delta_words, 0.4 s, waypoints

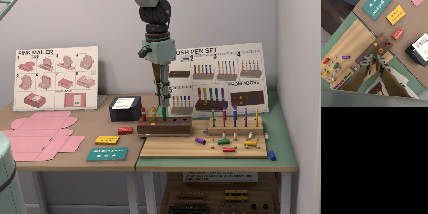R -42 597 1531, 0 100 0, -48 0 88, 12. Base. Camera 1519, -3 38 93, 100 9 0

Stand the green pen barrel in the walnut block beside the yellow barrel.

R down 10 tipaway 0 close 12 B500500500
